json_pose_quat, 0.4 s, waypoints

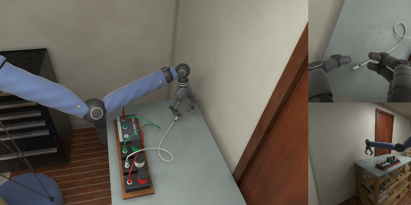R 706 -932 130, -13 -20 -97, -86 52 1, 42, tips 0 -33 159, 15 31 160, -15 31 160. Base. Camera -219 -1191 1056, 66 33 -67, 47 -88 3
{"arm": {"position": [0.706, -0.932, 0.130], "rotation": [0.108, 0.487, -0.865, 0.057], "gripper": 0.042, "thumb": [0.000, -0.033, 0.159], "index": [0.015, 0.031, 0.160], "middle": [-0.015, 0.031, 0.160]}, "base": [0.000, 0.000, 0.000]}

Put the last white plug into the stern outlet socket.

{"arm": {"position": [0.750, -0.897, 0.085], "rotation": [0.032, 0.233, -0.972, 0.006], "gripper": 0.041}}
